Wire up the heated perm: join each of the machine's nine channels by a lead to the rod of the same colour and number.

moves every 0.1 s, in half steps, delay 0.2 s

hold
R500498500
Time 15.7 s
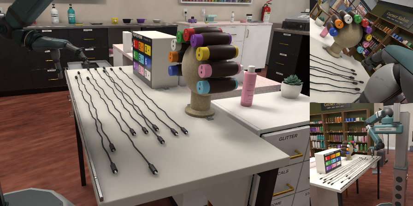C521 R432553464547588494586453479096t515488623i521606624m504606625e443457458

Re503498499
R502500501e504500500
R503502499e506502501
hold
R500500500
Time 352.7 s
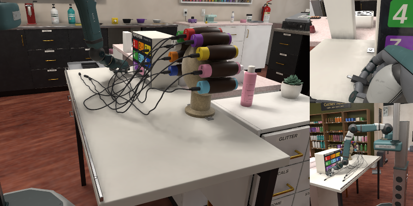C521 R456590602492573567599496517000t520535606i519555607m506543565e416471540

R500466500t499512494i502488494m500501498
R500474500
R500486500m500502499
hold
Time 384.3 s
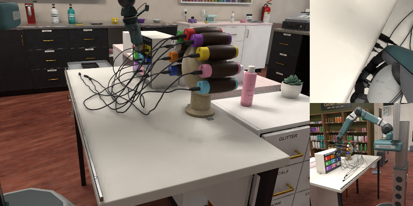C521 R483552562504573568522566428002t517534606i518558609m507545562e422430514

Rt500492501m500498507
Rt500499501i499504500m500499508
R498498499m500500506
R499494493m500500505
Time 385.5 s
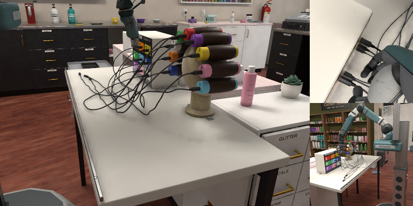C521 R474540554504573568523566428011t517529607i517565608m507543574e413416507

R442476477501466485500t498481513i498524517
R450486483500464482500t500480516i499516515
R455492488500466482500t500488512
R456500495500466482500i500502502
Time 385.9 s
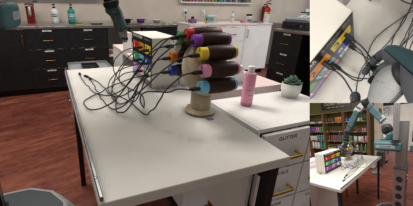C521 R462534549498572569542563435037t516513616i515586621m507543574e404407502

R460506501500466482500
R464516507498464481500t501499501
R465524513498464481500t500499500
R467530518498466481500t499499500
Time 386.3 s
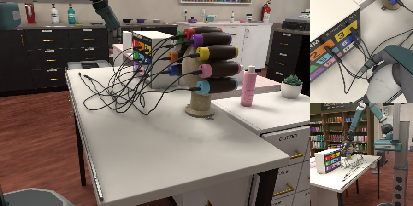C521 R453535548490574567567554450048t516504625i515591625m507543574e401405501

R467534522498466481500
R467536524498466481500
R468534525499466479500
R468534525499466479500
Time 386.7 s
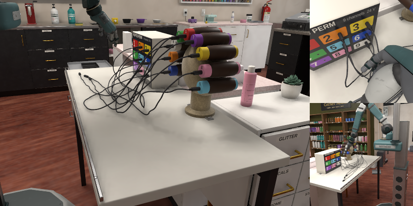C521 R446542552484577562584543468049t515503625i515591625m507543574e403409507

R466534526499466479500
R464534525498466481500
R464532525498466481500
R464532525499468479500
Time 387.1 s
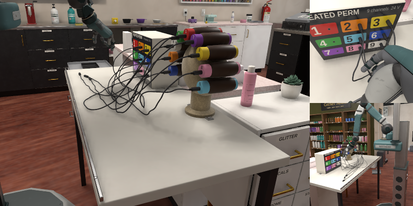C521 R440549556482580557594531487049t515503625i515591625m507543574e406415514

R461532526499468479500
R459532525497466479500
R459532525497466479500
R459532525499468478500
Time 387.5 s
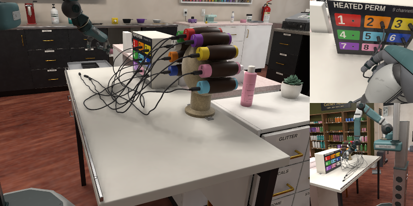C521 R433555561481584551598517509049t515503625i515591625m507543574e407422522

R457532526499468478500
R457532526499468478500
R456532524499468478500
R457536522499470478500
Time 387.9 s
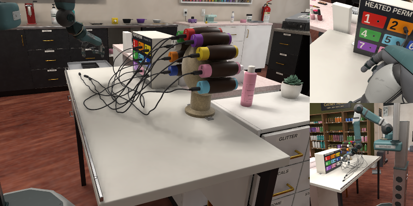C521 R424563567484588544594500534049t515503625i515591625m507543574e406430531

R457542522499472478500
R463548518500476482500
R469550514500480487500
R481546509500488491500
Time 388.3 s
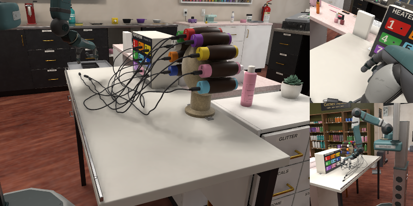C521 R416572571489591541584487553049t515503625i515591625m507543574e404441539

R489538504500494496500
R496522500501498498500
hold
R500500500
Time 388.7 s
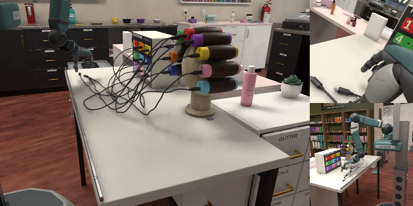C521 R413579572491591540580483557049t515503625i515591625m507543574e404450543

hold
R501500503
R504502511
R509506524
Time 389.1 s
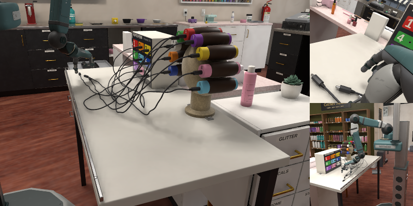C521 R413579572491591540580483557049t515503625i515591625m507543574e404450543

R515510538500498500500
R517514543
R515520538500498500500
R510526525
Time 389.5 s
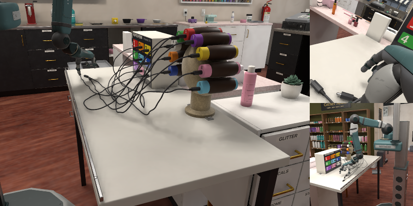C521 R416581579490591540579483558049t515503625i515591625m507543574e404452544

R506526511
R503520504
R504510502
R506502505
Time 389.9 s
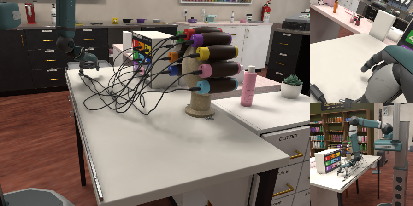C521 R417586582490591540579483559049t515503625i515591625m507543574e404456545

R509500509
R512500512
R517500517500502500500
R519500520
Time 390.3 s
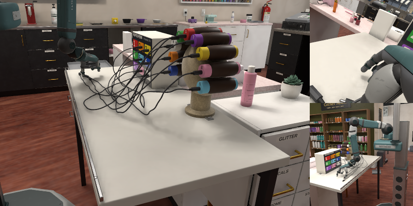C521 R419587584490591540579483558049t515503625i515591625m507543574e404457545

R521500521
R521498521
R521498521500502500500
R519498520
